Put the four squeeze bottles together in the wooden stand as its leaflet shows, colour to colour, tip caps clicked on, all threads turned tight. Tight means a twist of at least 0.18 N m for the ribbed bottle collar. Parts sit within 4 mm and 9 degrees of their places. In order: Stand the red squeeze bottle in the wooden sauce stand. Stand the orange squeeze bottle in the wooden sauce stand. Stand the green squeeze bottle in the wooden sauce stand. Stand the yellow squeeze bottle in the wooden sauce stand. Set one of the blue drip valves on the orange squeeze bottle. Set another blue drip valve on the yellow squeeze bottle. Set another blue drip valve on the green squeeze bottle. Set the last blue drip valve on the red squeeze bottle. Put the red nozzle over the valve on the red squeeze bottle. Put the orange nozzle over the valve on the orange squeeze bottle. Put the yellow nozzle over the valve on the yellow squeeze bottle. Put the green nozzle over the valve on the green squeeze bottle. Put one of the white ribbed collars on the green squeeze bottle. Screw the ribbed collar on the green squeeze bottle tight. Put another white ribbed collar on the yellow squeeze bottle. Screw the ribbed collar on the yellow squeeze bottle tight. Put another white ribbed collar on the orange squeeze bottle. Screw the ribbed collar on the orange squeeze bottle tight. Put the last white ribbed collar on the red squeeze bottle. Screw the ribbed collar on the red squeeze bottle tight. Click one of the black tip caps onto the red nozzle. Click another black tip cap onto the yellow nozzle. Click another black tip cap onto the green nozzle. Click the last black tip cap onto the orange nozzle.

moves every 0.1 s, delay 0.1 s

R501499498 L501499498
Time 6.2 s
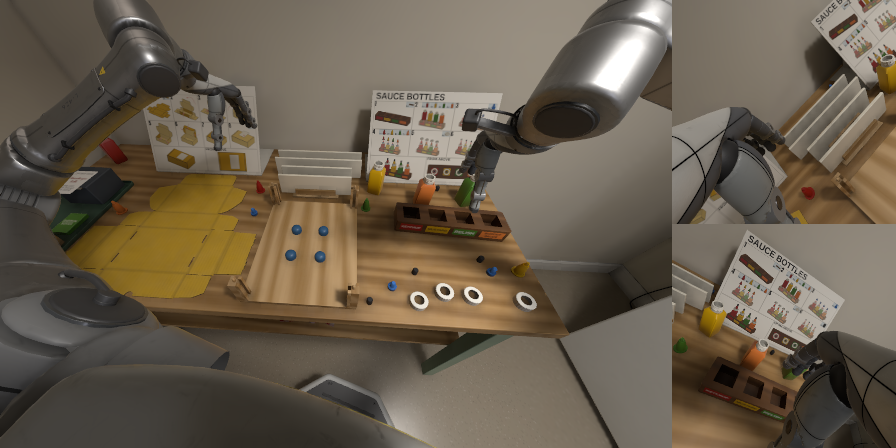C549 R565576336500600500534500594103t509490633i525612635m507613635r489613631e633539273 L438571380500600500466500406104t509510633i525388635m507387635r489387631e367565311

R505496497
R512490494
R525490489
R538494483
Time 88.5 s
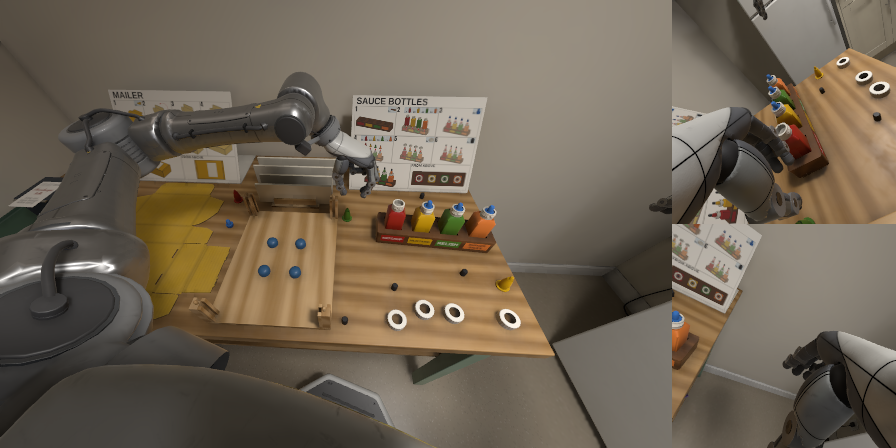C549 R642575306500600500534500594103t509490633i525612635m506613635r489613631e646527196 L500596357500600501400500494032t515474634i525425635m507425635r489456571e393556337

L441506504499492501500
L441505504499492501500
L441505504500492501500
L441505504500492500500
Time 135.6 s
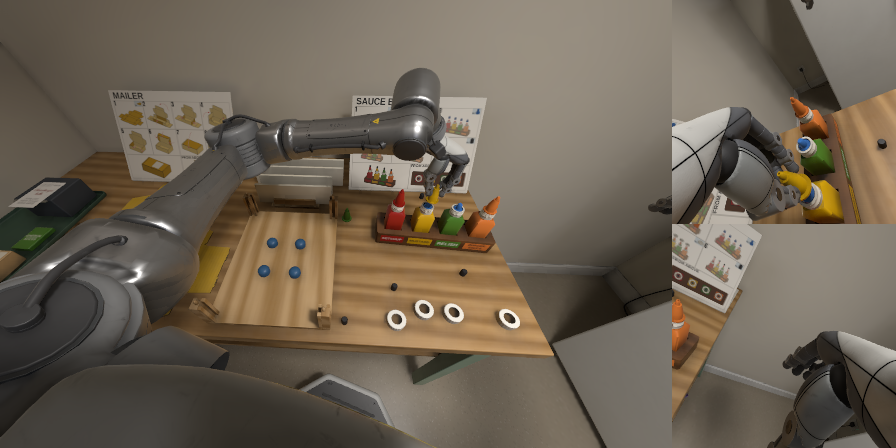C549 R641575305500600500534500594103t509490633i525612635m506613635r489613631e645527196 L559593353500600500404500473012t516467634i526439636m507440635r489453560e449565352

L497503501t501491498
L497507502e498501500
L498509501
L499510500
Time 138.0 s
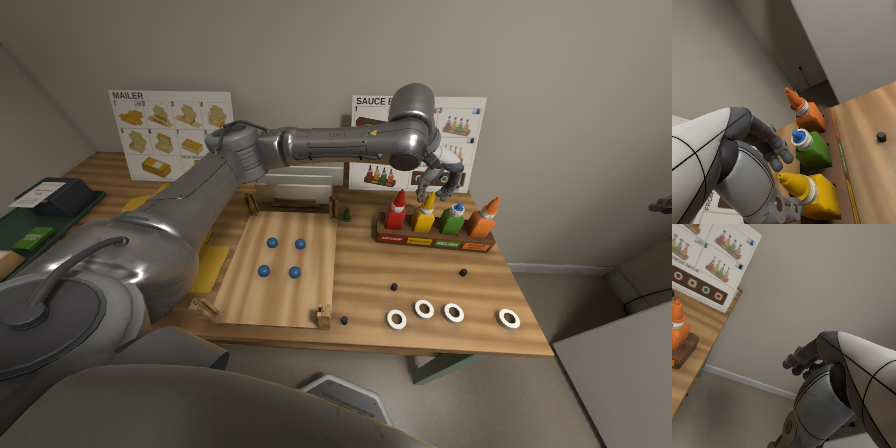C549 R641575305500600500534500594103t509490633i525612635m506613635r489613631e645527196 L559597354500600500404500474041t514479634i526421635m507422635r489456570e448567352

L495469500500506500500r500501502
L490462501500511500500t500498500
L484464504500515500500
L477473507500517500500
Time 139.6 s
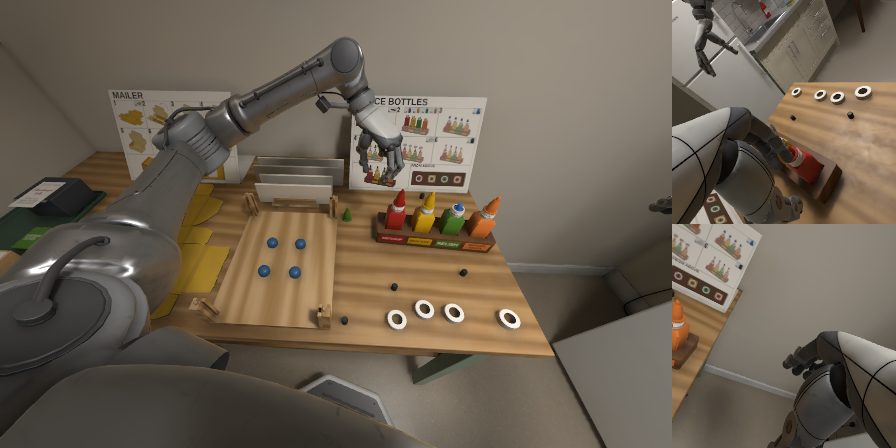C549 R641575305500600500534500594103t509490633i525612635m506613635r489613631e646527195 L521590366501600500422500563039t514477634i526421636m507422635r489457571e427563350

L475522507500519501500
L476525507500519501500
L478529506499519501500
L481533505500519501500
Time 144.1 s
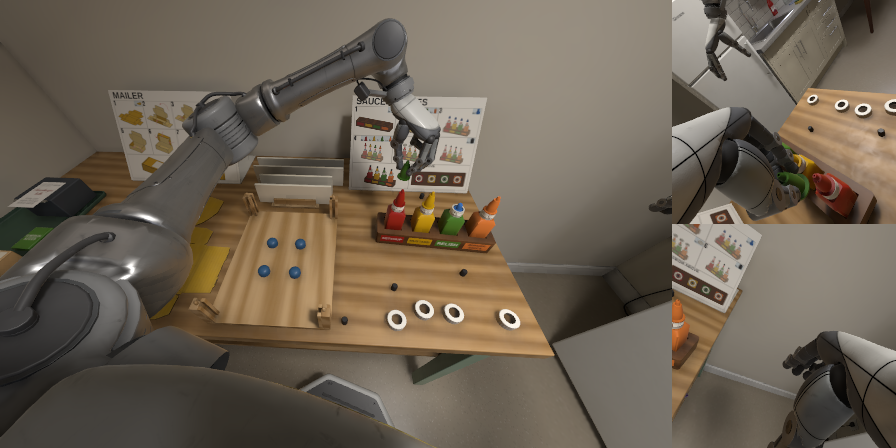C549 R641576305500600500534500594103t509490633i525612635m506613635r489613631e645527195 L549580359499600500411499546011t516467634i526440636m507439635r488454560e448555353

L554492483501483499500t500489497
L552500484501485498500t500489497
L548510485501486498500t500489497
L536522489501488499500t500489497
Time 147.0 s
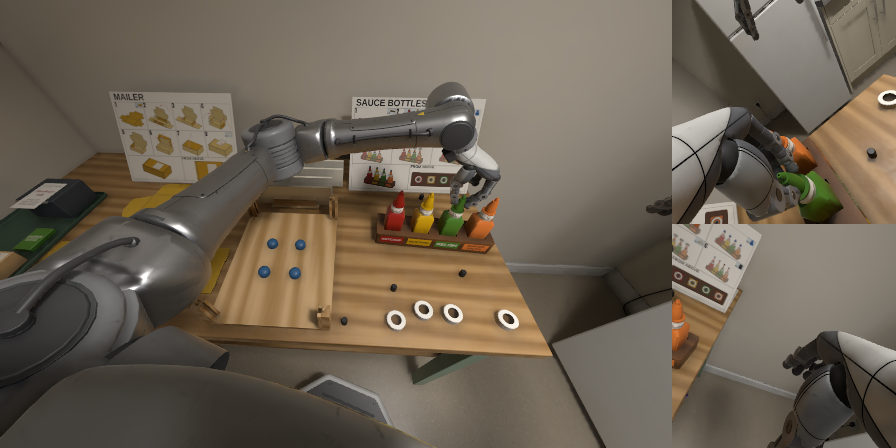C549 R641576305500600500534500594103t509490633i525612635m506613635r489613631e645527196 L577599351500600500401500516014t515468634i526438636m507438636r488454560e467564350

Lt500501500i500499500m500499500
Li500499500m500499500
Lt500503500i500497500m500497500
Lt499505500i500492500m500492500r500501503
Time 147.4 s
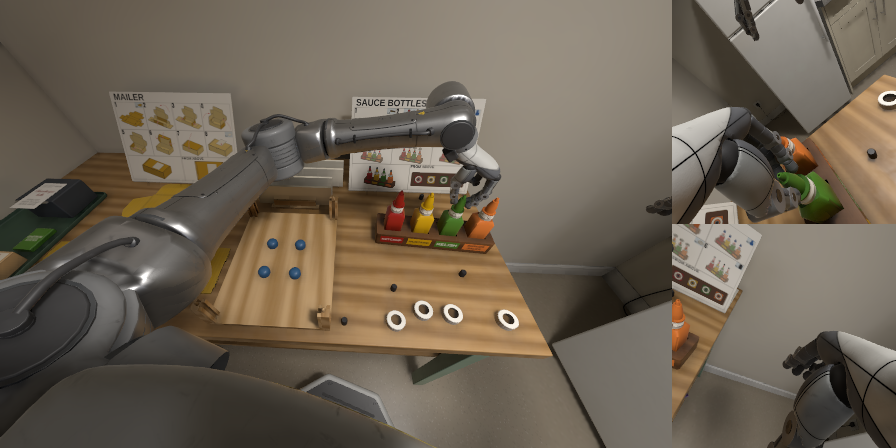C549 R641576305500600500534500594103t509490633i525612635m506613635r489613631e645527196 L577599351500600500401500516017t515469634i526437636m507436636r488454560e467564350

Lt499508500i500488500m500489500r500501506
Lt499509500i500487500m500488500r500501507
Lt498510500i500488500m500489500r501501506
L498496499t498510500i500489500m500489500r501501505
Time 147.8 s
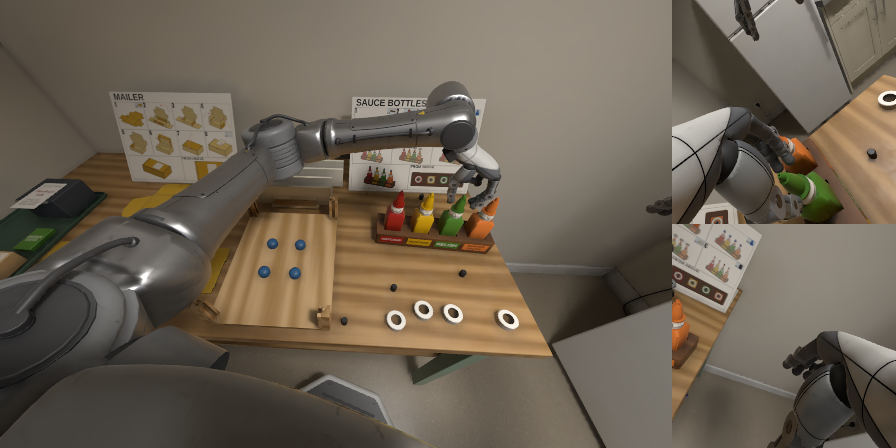C549 R641576305500600500534500594103t509490633i525612635m506613635r489613631e645527196 L577599351500600500401500516045t513481634i526420636m507420636r489456568e467564350

L498487496t498510500i500489500m500489500
L497482490500498500500r500501502
L494487479500494500500t500502500
L491497469500490500500
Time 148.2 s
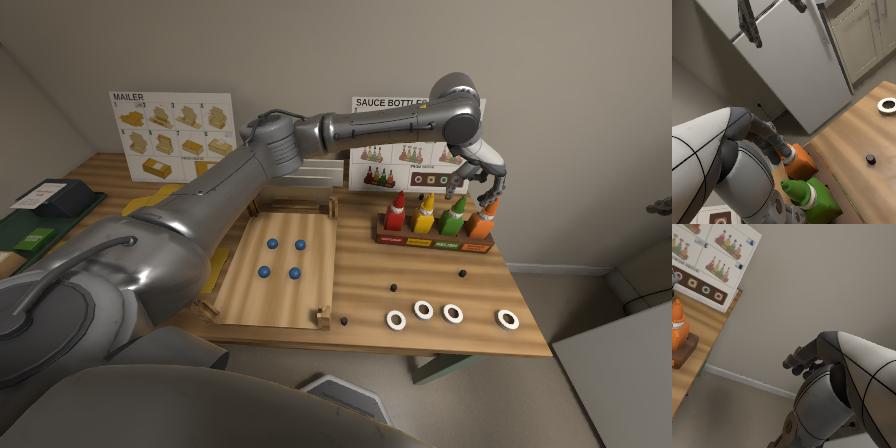C549 R641576305500600500534500594103t509490633i525612635m506613635r489613631e645527195 L576594346500600500401500512061t512489634i526411636m507411636r489457571e465562350

L490506462500486500500t500498500
L490511458500484500500
L490511457500483499500e500512499
L490511459499482500500
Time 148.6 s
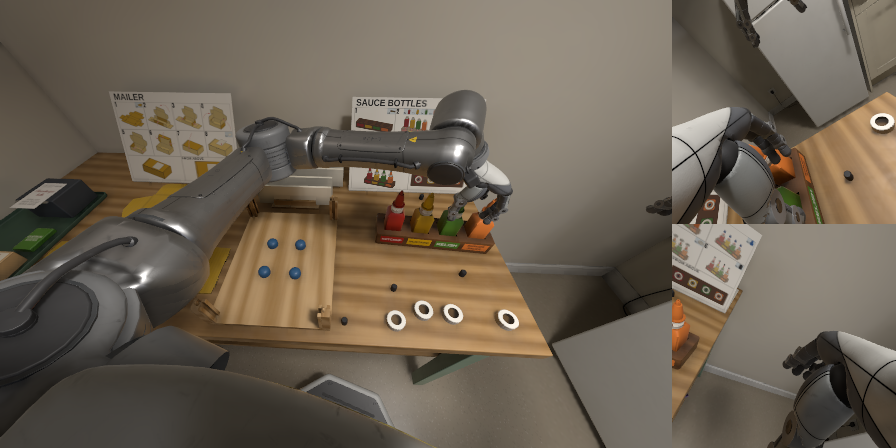C549 R641576306500600500534500594103t509490633i525612635m506613635r489613631e645527196 L572598328500600501401501487060t512487635i526411636m507411636r489457571e463565350

L490511461499482500500
L491511463500482500500
L491512464500482500500
L492513463500482501500
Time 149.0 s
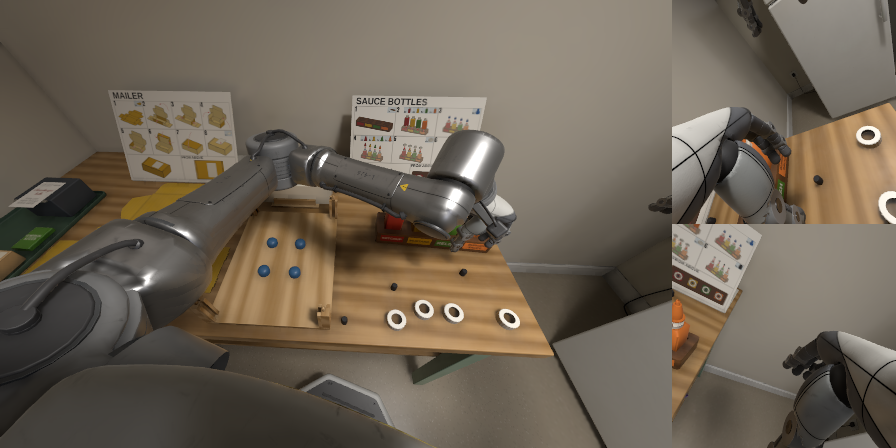C549 R641575306500600500534500594103t509490633i525612635m506613635r489613631e645527196 L569602315501600500407501464060t512487635i526411636m507411636r489457571e468571348

L492516463500482501500
L492520465500482501500
L492527467500483501500
L493532471500484501500e524512487
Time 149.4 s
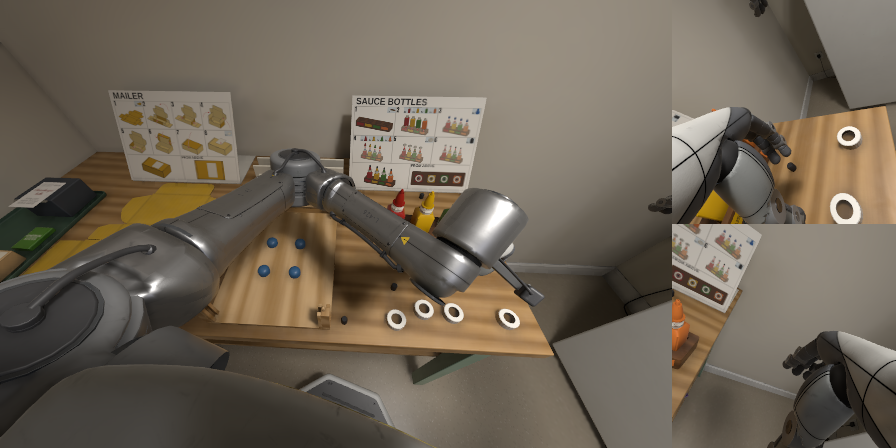C549 R641575306500600500534500594103t509490633i525612635m506613635r489613631e645527196 L566612299501600500421500439060t512487635i526411636m507411636r489457571e479579343

L494535478500486501500e519497493
L496534487500489501500e515488497
L497528494500493500500e509486500
L498518499500497500500e505487501
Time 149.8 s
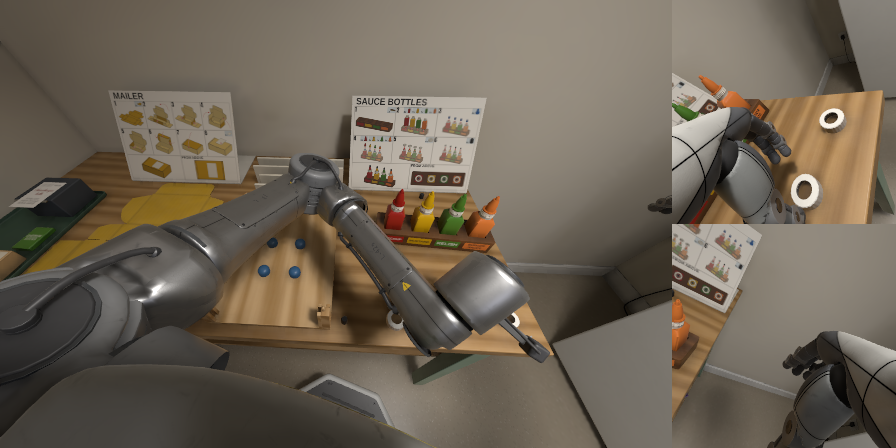C549 R641575306500600500534500594103t509490633i525612635m506613635r489613631e645527196 L565624294500600500430500429060t512487635i526411636m507411636r489457571e485577341

L499508500e503490501
Le501498500
hold
hold
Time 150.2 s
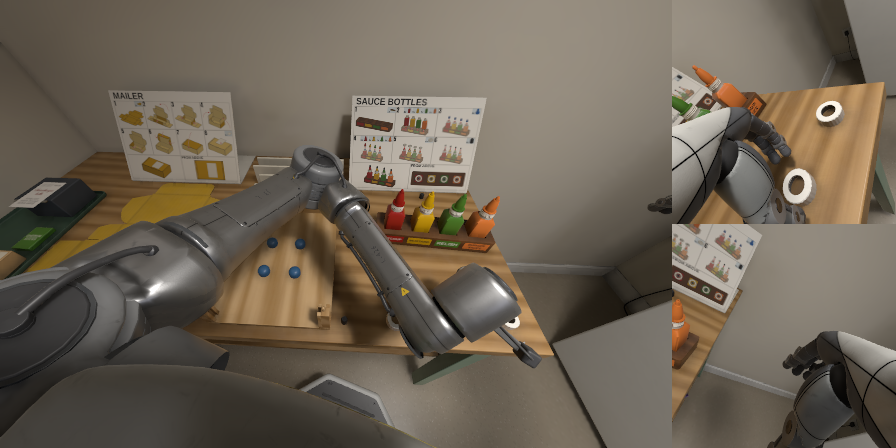C549 R641575306500600500534500594103t509490633i525612635m506613635r489613631e645527196 L565627294500600500430500428060t512487635i526411636m507411636r489457571e486575341

hold
L498507500m500501500
L499514501t501497500i500504500m500505500
L499515501t501496500i500505500
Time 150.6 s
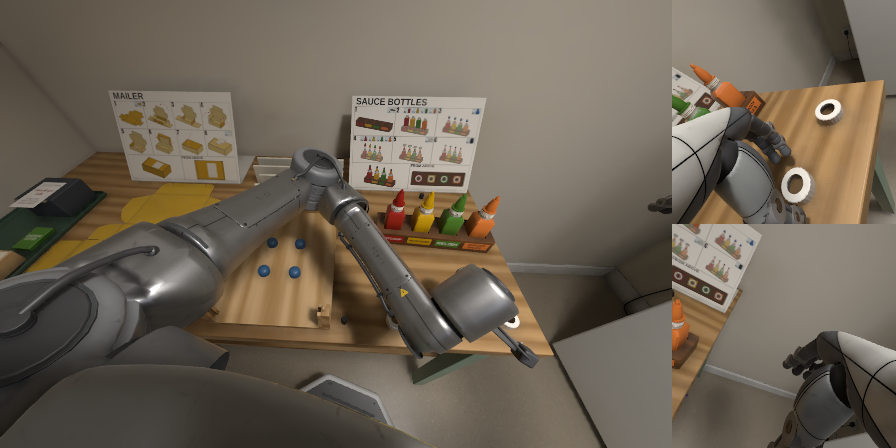C549 R641575306500600500534500594103t509490633i525612635m506613635r489613631e645527196 L565630295500600500430500428058t512486635i526412636m507413636r489457571e485577341

L499511500i500505500m500505500
L498506499t501496500i500506500m500506500
Lt501496500i500506500m500506500
Lt501496500i500506500m500506500
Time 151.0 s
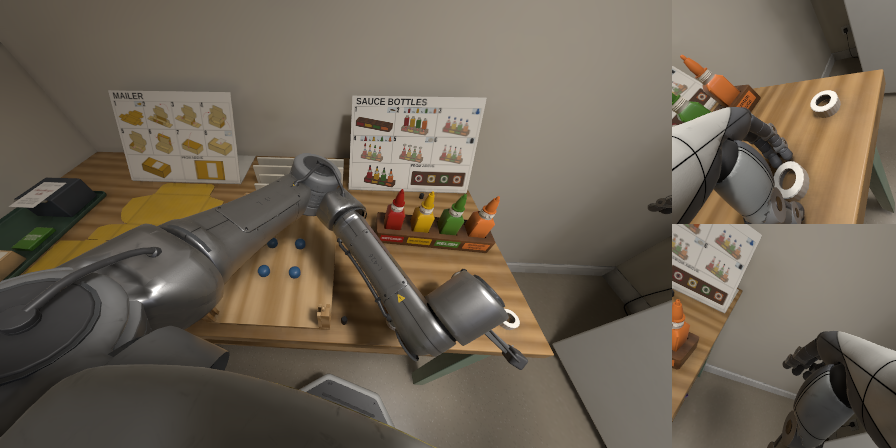C549 R641575306500600500534500594103t509490633i525612635m506613635r489613631e645527196 L565633295500600500430500429044t513481634i526421636m507421636r489457571e485579341

Lt501495500i500506500m500506500
Lt501495500i500506500m500506500
Lt501495500i500507500m500506500
Lt500496499i499503499m500502499
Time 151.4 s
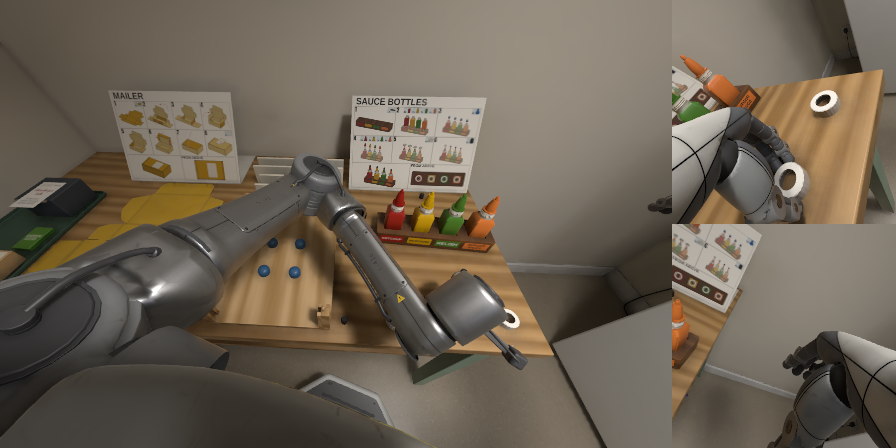C549 R641575306500600500534500594103t509490633i525612635m506613635r489613631e645527196 L565633295500600500430500428036t514478635i526426636m507426636r489457571e484579341

Lt501489498i499505499m499504498r500500498
Lt502481496i498507498m499507497r500500497
Lt502479495i499509497m499508497r500500497
Lt502479495i499511497m500510497r500500497
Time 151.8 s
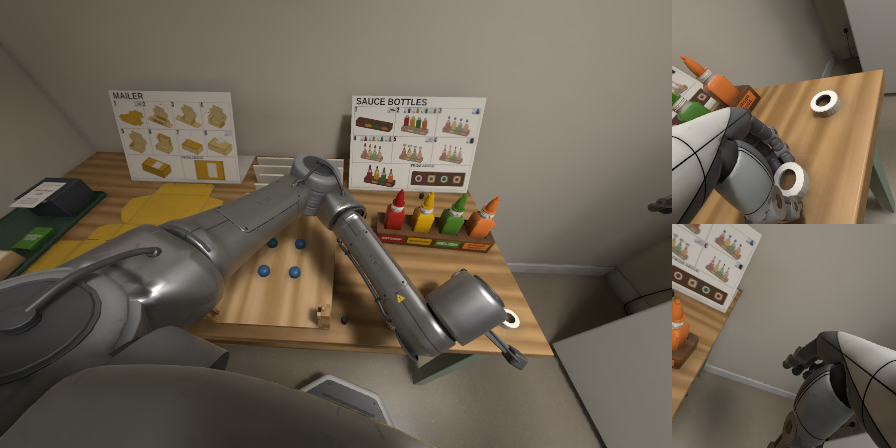C549 R641575306500600500534500594103t509490633i525612635m506613635r489613631e645527196 L565633295500600500430500428034t514476634i526426636m506427635r489457568e484579341

Lt501480495i499512497r500500497
Lt501481496r500500497
Lt501480496r500499497
Lt501480496r500499497
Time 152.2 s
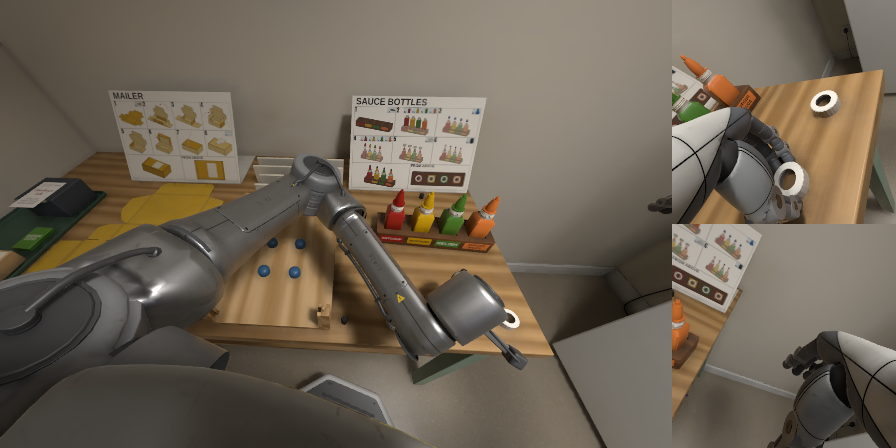C549 R641575306500600500534500594103t509490633i525612635m506613635r489613631e645527196 L565633295500600500430500428034t514477634i527426635m507427635r489456564e484579341

L500500500t501480495r500499497
Lt501479495i498510498
L499499499t501479495r500499498
Lt501480495
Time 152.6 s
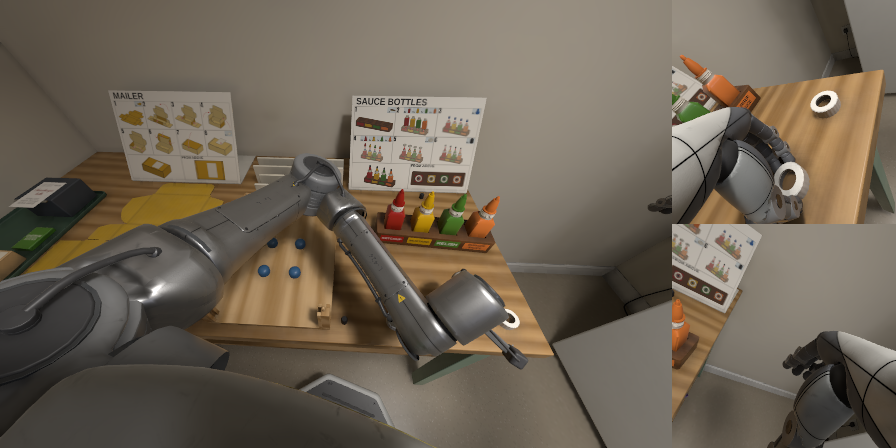C549 R641575306500600500534500594103t509490633i525612635m506613635r489613631e645527196 L565633295500600500430500428034t514477634i526426636m507427635r489455561e485579341

Lt501480495i498511497r500498499
L499492500500499500500t501480495
L499480501500498500500t501480495e504487502
L500468504500494500500t501480495e507477503
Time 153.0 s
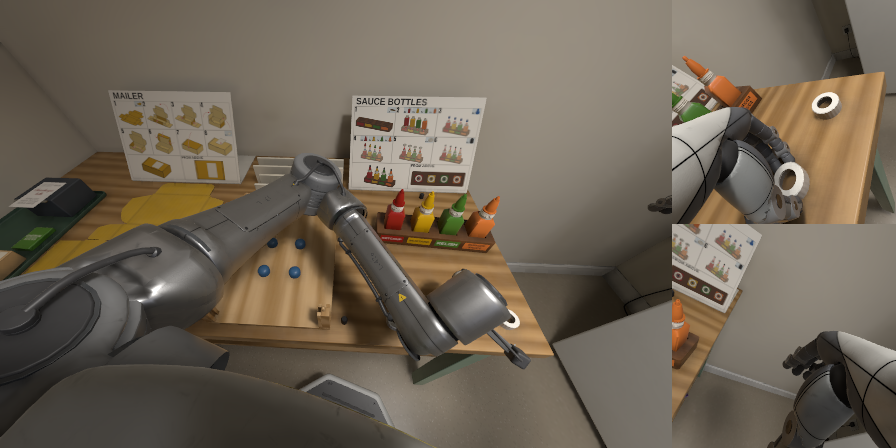C549 R641575306500600500534500594103t509490633i525612635m506613635r489613631e645527196 L565629295500600500431500428034t514477634i526426636m507427635r489453560e485576341

L501461510500488500500t501480495e511458504
L502460515500484500500t501480495e512442504
L503464520500482500500t501480495e512439501
Re501502502 L504468523500482500500t501480495e508449499
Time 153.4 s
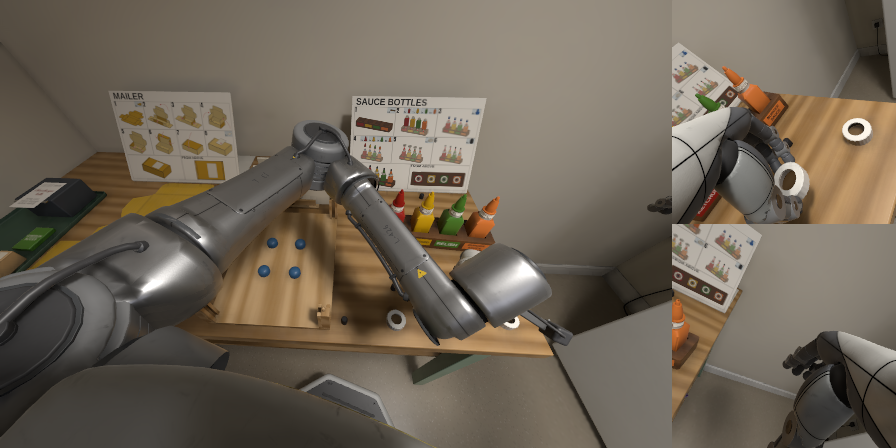C549 R641576306500600500534500594103t509490633i525612635m506613635r489613631e645527196 L566613302501600499450500413034t514477634i526426636m507427635r489453560e489556342

L504473524500482501500t501480495e505456498
L504476525501482501500t501480495e506463495
L504479525501482500500t501480495e506464493
L504481526500481500500t501480495e504468493
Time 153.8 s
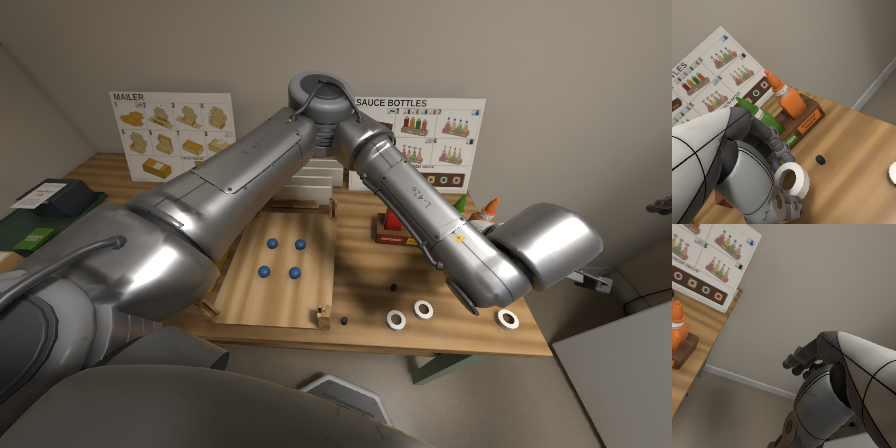C549 R641576306500600500534500594103t509490633i525612635m506613635r489613631e645528196 L569604313500600500475500403034t514477634i526426636m507427635r489453560e491540341

L504481526500481500500t500480495e503473494
L504483526501482500500t500480495e506473491
L504483526501482500500t500480495e506476491
L504483526501482500500t500480495e507478490
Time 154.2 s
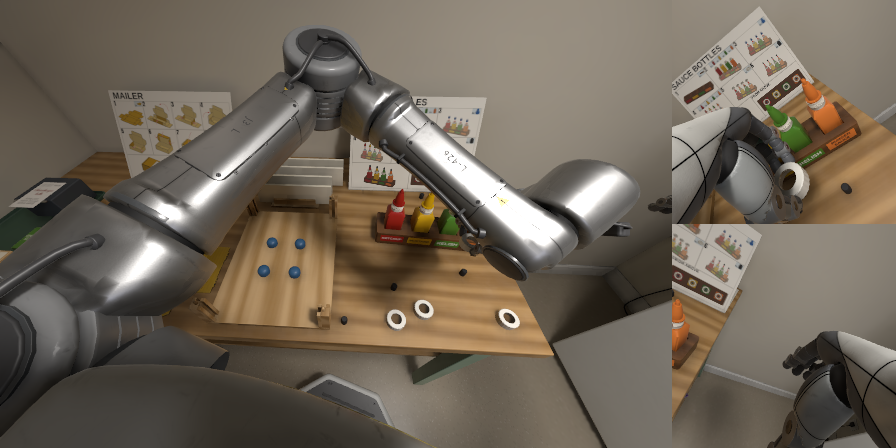C549 R641575306500600500534500594103t509490633i525612635m506613635r489613631e645527196 L571597323500600500498500400034t514477634i526427636m507427635r489453560e492528338

L504483526500482500500t500480495e508477488
L505481528500482500500t500480495e509482489
L505481529501482500500t500480495e509488490
L505480530501482500500t500480495e512484486
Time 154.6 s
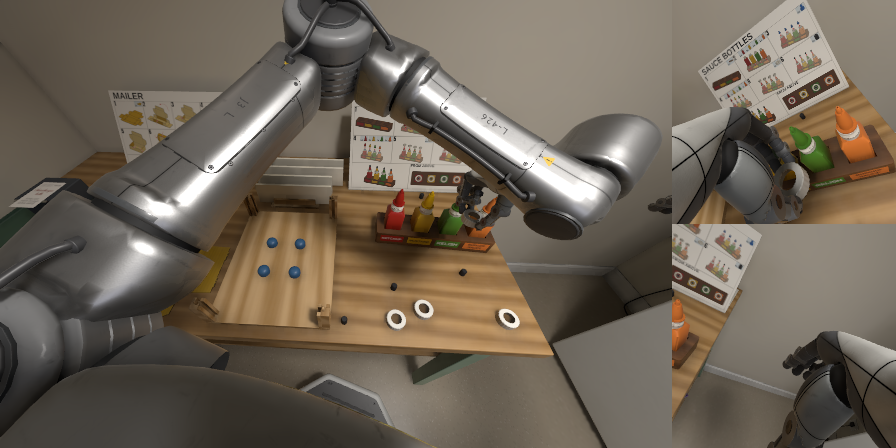C549 R641576306500600500534500594103t509490633i525612635m506613635r489613631e645527196 L573590335500600499525499403034t514477634i526427636m507427635r489453560e495520334

L505480532501482500500t500480495e513486485
L505481531501484500500t500480495e513495489
L504488528501487500500t500480495e513505493
L503499522501490500500t500480495e512510495
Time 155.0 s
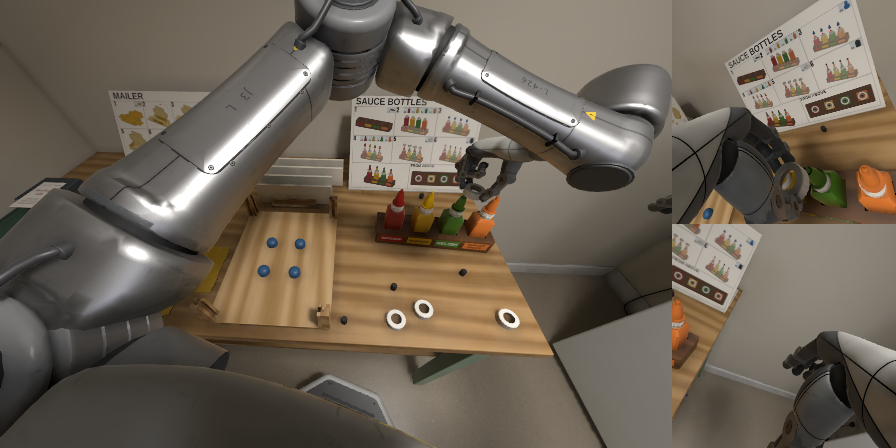C549 R641576306500600500534500594103t509490633i525612635m506613635r489613631e645527196 L576584348500600499546500411034t514477634i526427636m507427635r489453560e499517329

L501511513501494500500t500480495e510514498
L499517506501497500500t500480495e507514500
L499518501t500480495e506512500
L499517499t500480495
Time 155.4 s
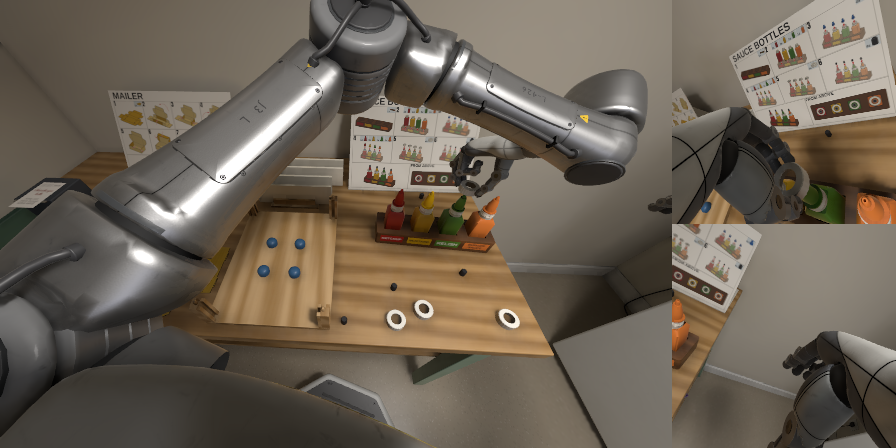C549 R641575306500600500534500594103t509490633i525612635m506613635r489613631e645527196 L577589352499600500552500414034t514477634i526427636m507427635r489453560e502521329

L498517499500500499500t500480495
L498516499t500480495
L498514499t499480495
L499509499t499480495
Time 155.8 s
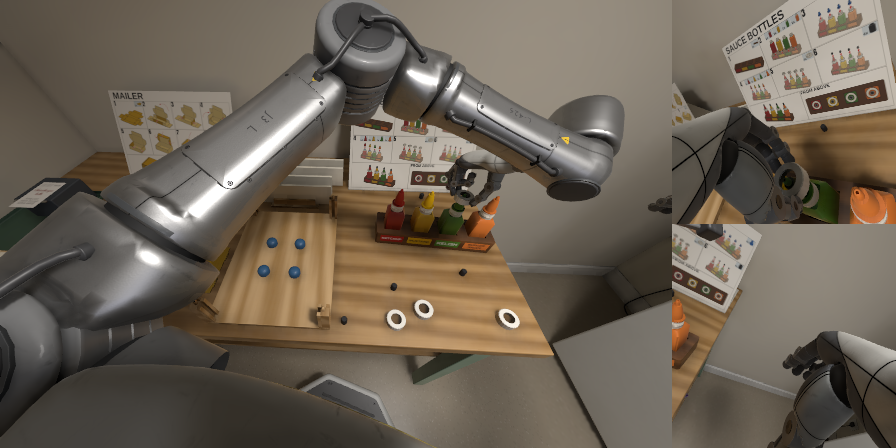C549 R641575306500600500534500594103t509490633i525612635m506613635r489613631e645527196 L577597351500600500552500414034t514477634i526427636m507427635r489453560e502525330

L499504499t499480495m500509497
Lt499480495
Lt499480495
Lt499480495
L498500499t499480495
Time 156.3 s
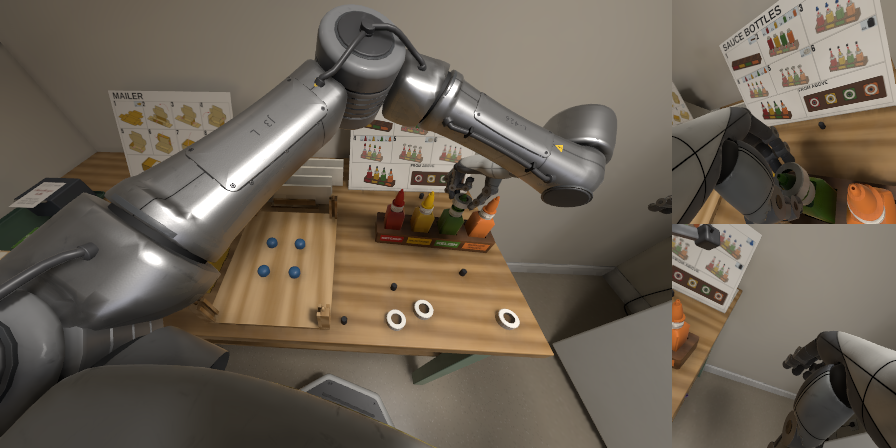C549 R641575306500600500534500594103t509490633i525612635m506613635r489613631e645527196 L577598351500600500552500414034t514477634i526427636m507427635r489453560e503526330

L498502499t499480495
L497504499t499480495
L497505498t499480495
L497505498t499480495
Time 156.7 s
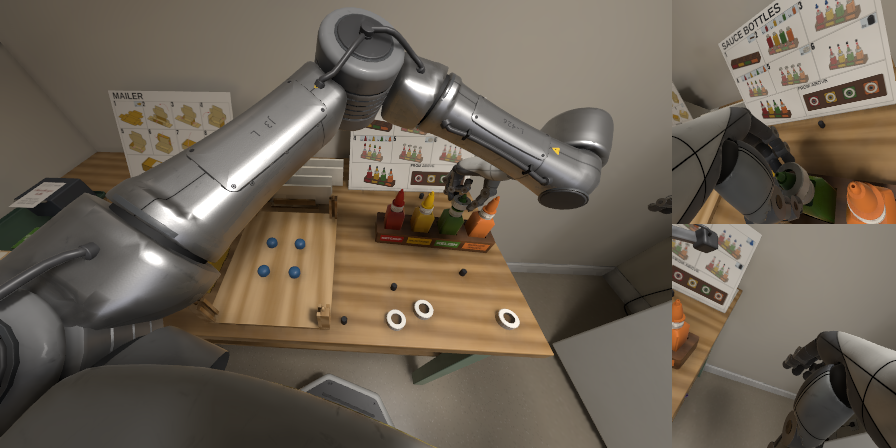C549 R641575306500600500534500594103t509490633i525612635m506613635r489613631e645527196 L576600351500600500552500414034t514477634i526427636m507427635r489453560e502527331

L498505499t499480495
L498505499t499480495
L498505499t499480495
L499505499t499480495
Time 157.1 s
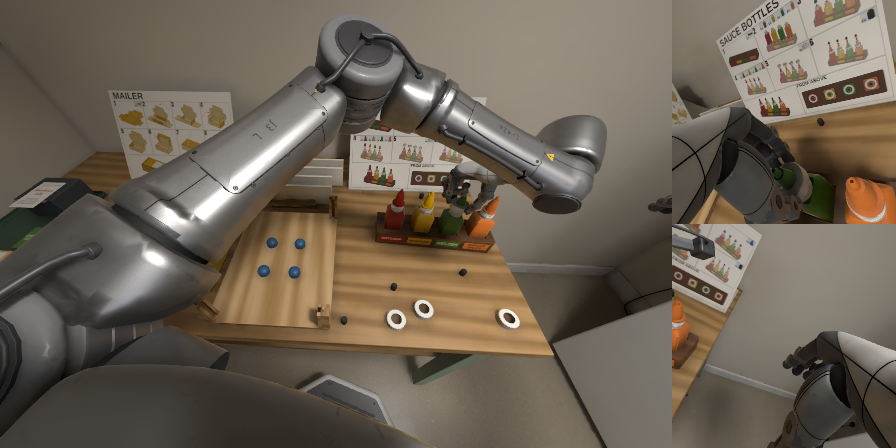C549 R641575306500600500534500594103t509490633i525612635m506613635r489613631e645527196 L576602351500600500552500414034t514477634i526427636m507427635r489453560e502528331

L499503499t499480495
Lt499480495
Lt499480495
Lt499480495
L499500500500502500500t499479495
L499500500500514500500t499478495
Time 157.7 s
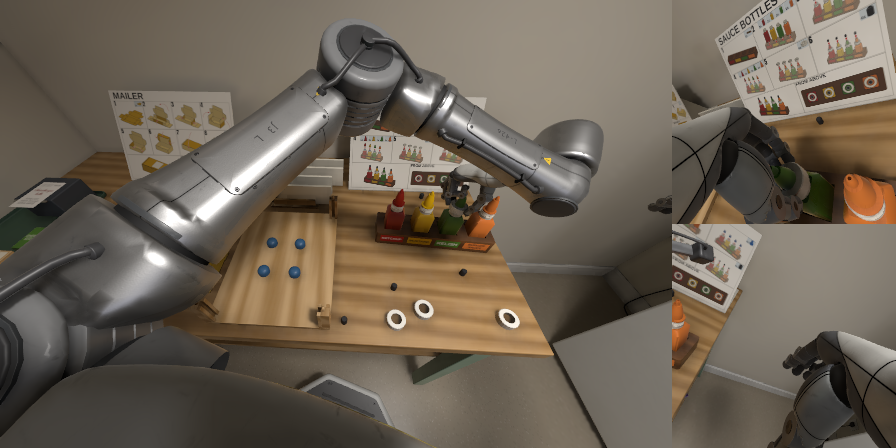C549 R641575306500600500534500594103t509490633i525612635m506613635r489613631e645527196 L576603351500600500552500414034t514477634i526427636m507427635r489453560e503529331

L499500500500529500500t499478495i498511497e481494512
L498500500500542499500t499478495
L498500500500551499500t499478495e460493522
L498500500499555500500t499478495
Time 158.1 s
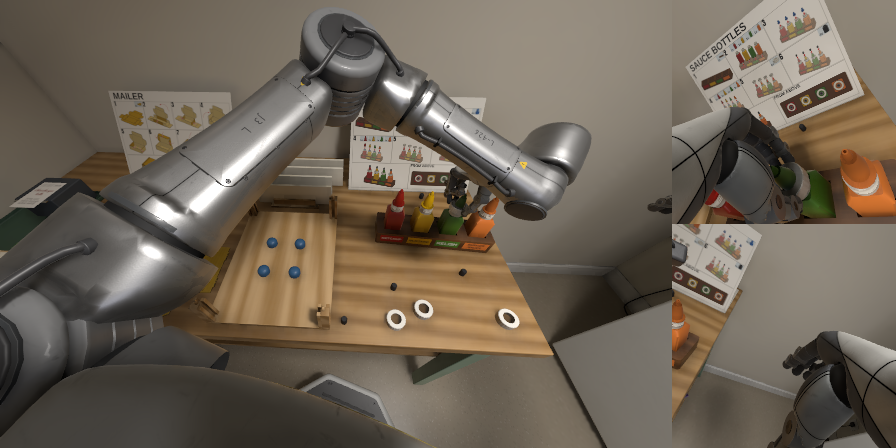C549 R641576306500600500534500594103t509490633i525612635m506613635r489613631e645528196 L576603352500600500509500400034t514477634i526427636m507427635r489453560e491526338

L499500500499556500500t499478495e454502522
L500500500499556499500t498478495
L499500500499556499500t498478495e459506516
L499500500499556499500t498478495
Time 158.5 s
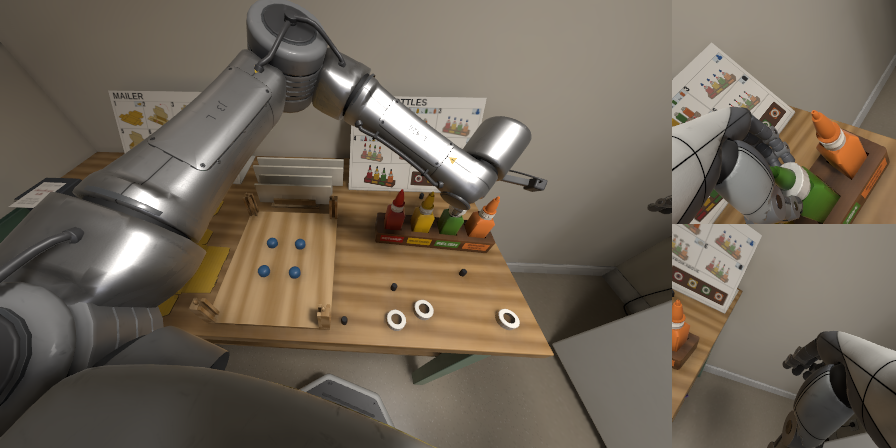C549 R641576306500600500534500594103t509490633i525612635m506613635r489613631e645527196 L577603351498600500428499431034t514477634i526427635m507428635r489453560e473526346

L498501499499554499500t498478495e482490502
L499501500499548498500t498478495
L499500500499541498500t498478495
L500500500500537499500t498478495e499526507
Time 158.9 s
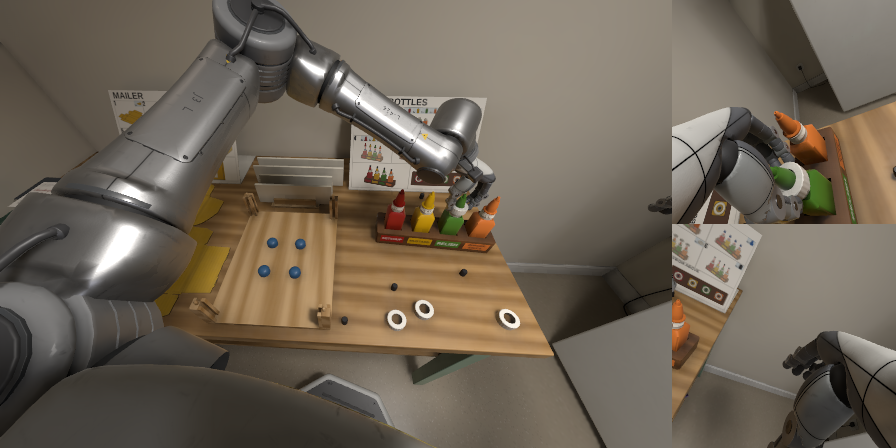C549 R641575306500600500534500594103t509490633i525612635m506613635r489613631e645527196 L577603351499600500401499486034t514477634i526427635m507428635r489453560e469523346

L500500500500539500500t498478495e501561514
L498500500499544500500t498478495e508569510
L497501500498549500500t498478495
L499501498499553500500t498478495
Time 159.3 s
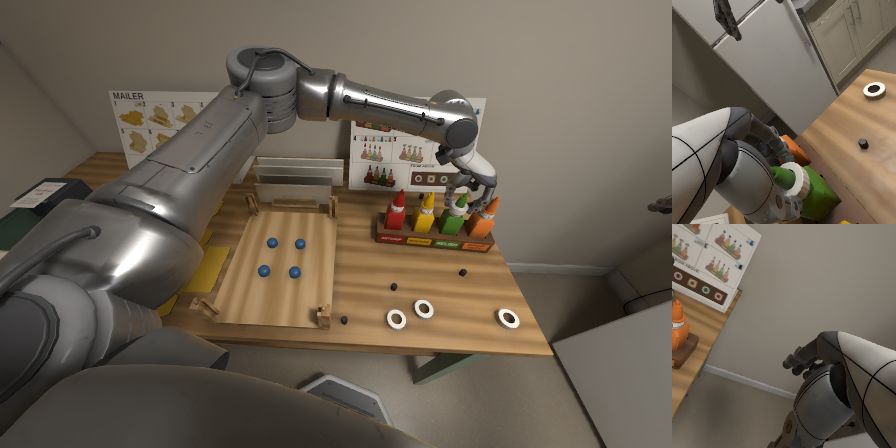C549 R641575306500600500534500594103t509490633i525612635m506613635r489613631e646527196 L578603351500600501410499543033t514477634i526427635m507427635r489453560e472544349

L499500497499553500500t498478495
L499501497499548500500t498478495e561509474
L498501498500539501500t498478494
L498500499501529501500t498479494
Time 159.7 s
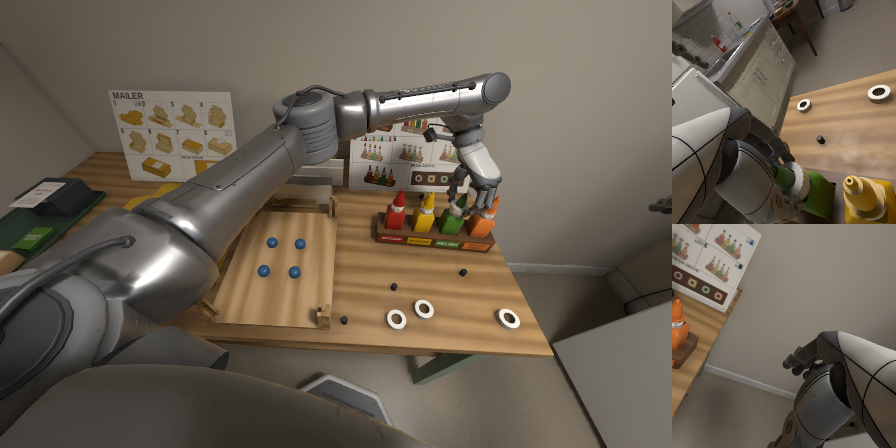C549 R641576306500600500534500594103t509490633i525612635m506613635r489613631e645527196 L577604351501600500465500594033t514477634i526426635m507427635r489453560e492550341

L498500499500519501500t498478494
Lt497479495
Lt497479495
L497500499t497479495
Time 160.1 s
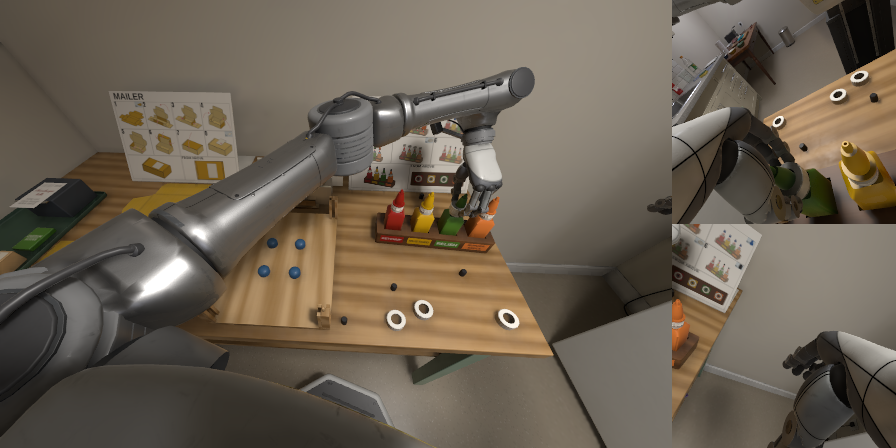C549 R641576306500600500534500594103t509490633i525612635m506613635r489613631e645527196 L577604351500600499481501598033t514477634i526426635m507427635r489453560e500550336

Lt497479495
Lt497479495
Lt497479495
Lt498488498i499506499m500505499
L499500499501499500500t500499500i500501500m500501500
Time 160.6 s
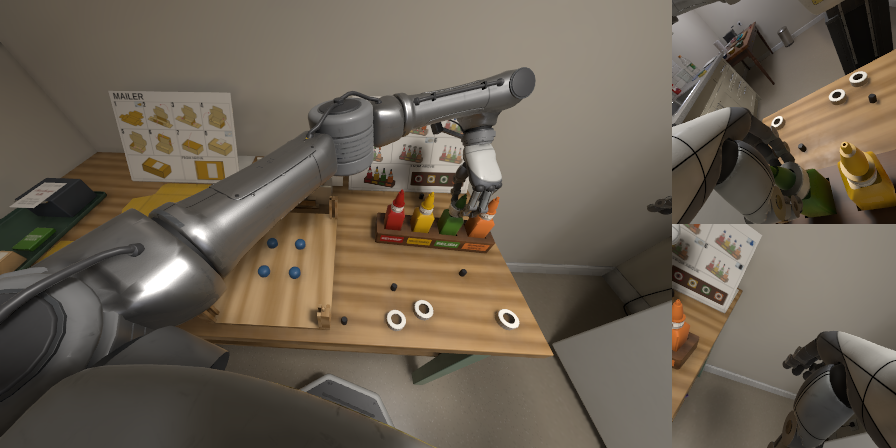C549 R641576306500600500534500594103t509490633i525612635m506613635r489613631e645527196 L577604351500600499481500598034t514477634i526426635m507427635r489453560e500550336

L498500499501497500500t500501500i500499500m500499500
hold
Re501502501 L498500500500492499500i500499500m500499500e493498504
L499499500500479499500t500501500i500499500m500499500
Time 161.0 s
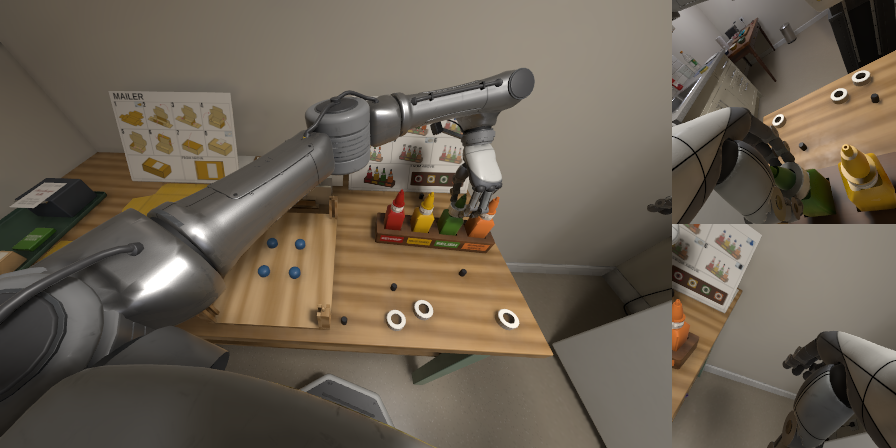C549 R641576306500600500534500594103t509490633i525612635m506613635r489613631e645527196 L577604350500600500475500597037t514479634i526424636m507426636r489453560e497550338

L498498501500464500500t499504500i500496500m500496500
L496498501500453499500i500496500e446492527
L497498500500448499500t500502500e446483521
L497498499500446498500t500499500m500499500
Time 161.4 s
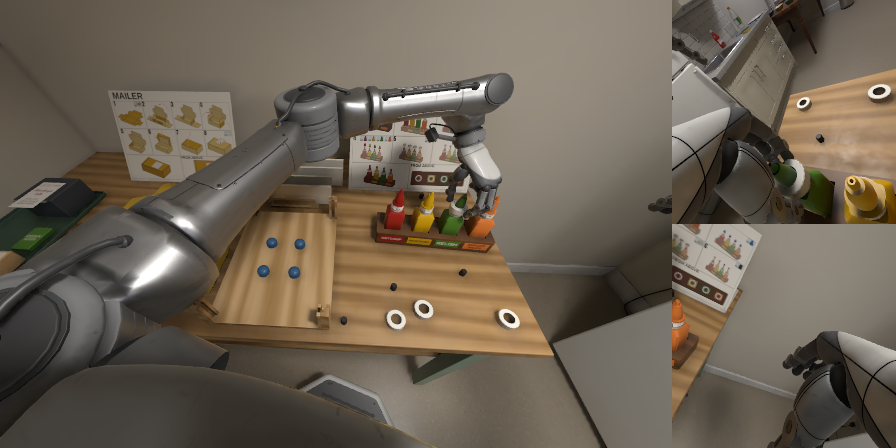C549 R641575305500600500534500594103t509490633i525612635m506613635r489613631e645527195 L577604351498600501424498565045t513482634i526420636m507422636r489453560e477545347

L499499498500449498500t500498500m500497500r500502504e470457504
L499498498500456498500t500498500r500503507e486445494
L498498499500462498500i499500500r500503507
L497499499500464498500t500499500r500501506e500470492
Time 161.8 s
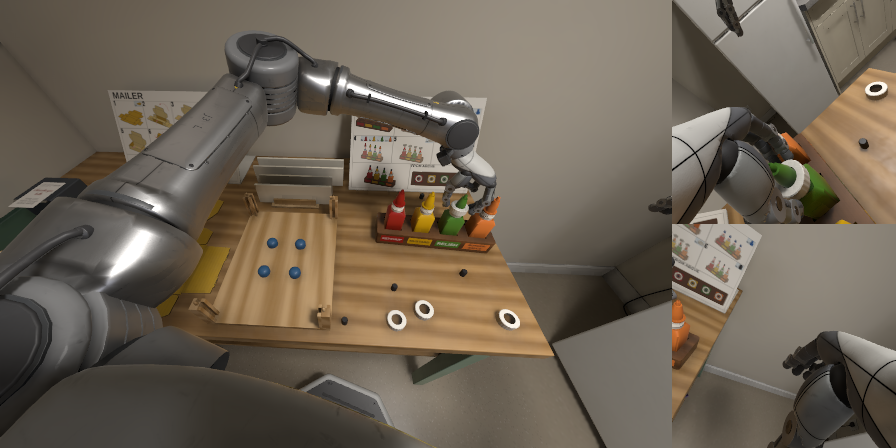C549 R641575305500600500534500594103t509490633i525612635m506613635r489613631e645527196 L577604351498600500400498505044t514480634i526420636m507419636r489456567e469525346

L497499499500463499500r500500504e498494499
L497499499500460499500r500500503
L498498499501456499500
L499499498501451499500
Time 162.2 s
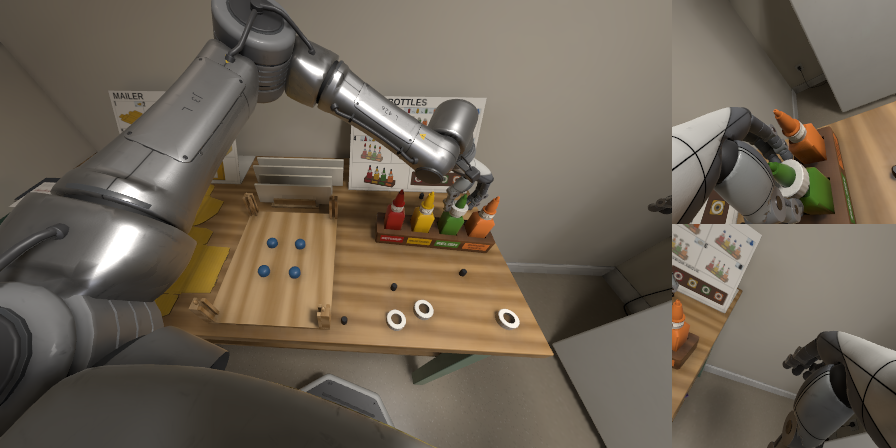C549 R641576306500600500534500594103t509490633i525612635m506613635r489613631e645527196 L577604351499600499410499457044t514480634i525420636m507419636r489457571e470524346

L500499498501447500500e534500489
L500499498501445500500
L500498498501445501500e549497479
L499498498501445501500
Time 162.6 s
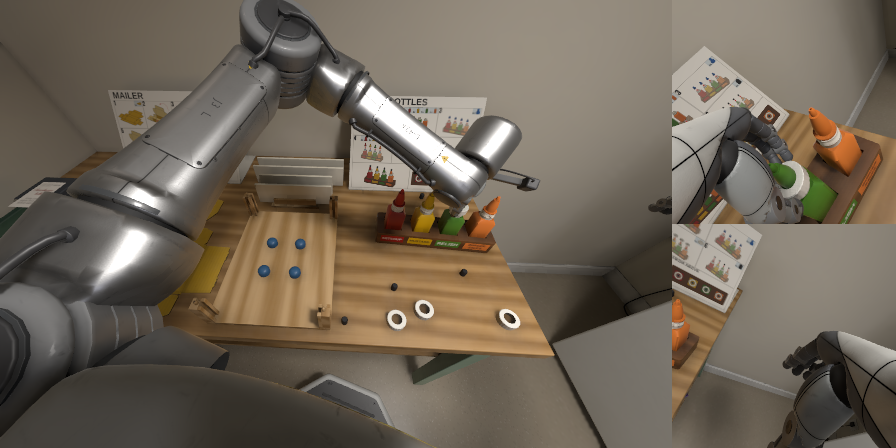C549 R641575306500600500534500594103t509490633i525612635m506613635r489613631e645527196 L577604351501600499473499404044t514480634i525420636m507419636r489457571e484524341

L498499499501448502500
L499499498501455502500e543508476
L499499498501464502500
L499498498501473501500
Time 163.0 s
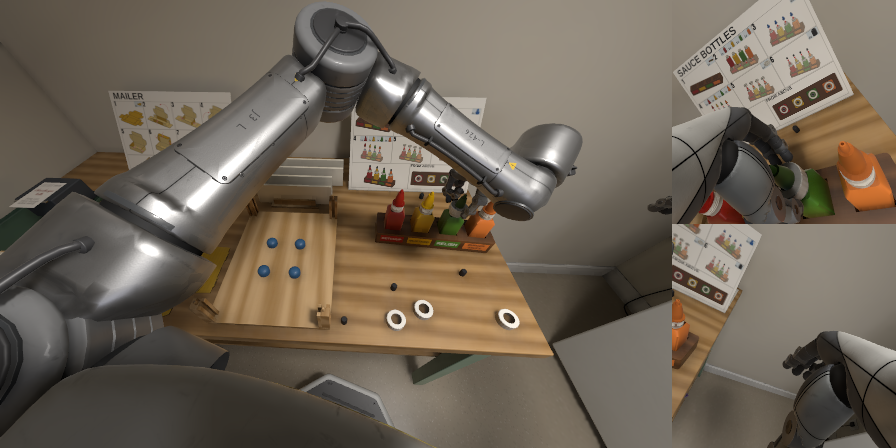C549 R641576306500600500534500594103t509490633i525612635m506613635r489613631e645527196 L577604351501600499532499405044t514480634i525420636m507419636r489457571e500527332

L498499498500483501500
L498499499500492501500
hold
hold
